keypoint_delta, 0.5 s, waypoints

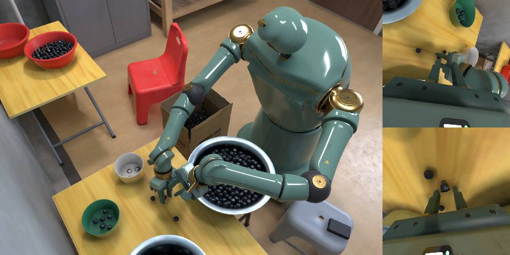R -84 1059 515, 4 95 -31, 59 22 77, 32. L -42 903 471, -58 81 11, -55 -49 68, 26. Camera 1580, 1 77 64, 100 -2 0

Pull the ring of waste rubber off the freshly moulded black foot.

R500500501512504516488495485 L500500500
